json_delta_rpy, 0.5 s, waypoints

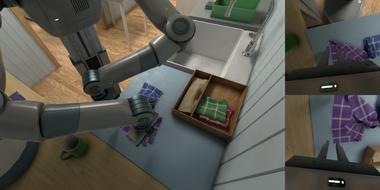R 607 -4 58, 0 1 -100, -30 95 0, 30. L 419 -71 57, 0 0 -100, -34 94 0, 27. Base. Camera 802 -78 669, -54 25 -81, 55 83 -11

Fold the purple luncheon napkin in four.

{"right": {"position": {"x": -13.3, "y": 19.4, "z": -17.7}, "rotation": {"roll": 0.0, "pitch": 0.2, "yaw": 15.6}}, "left": {"position": {"x": 1.2, "y": -11.5, "z": -15.9}, "rotation": {"roll": 0.0, "pitch": -0.2, "yaw": 1.7}}}
